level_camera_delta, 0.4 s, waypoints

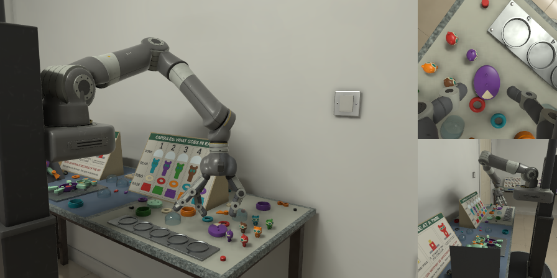R 31 366 985, 0 99 -17, -100 0 2, 65, tips 0 -46 176, 30 123 159, 0 43 178, -30 125 157. Base. Camera 441, 0 15 99, 100 -1 0

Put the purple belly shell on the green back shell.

R499549501499493500501t500500500i500502498m500500500r500500500 B500500500
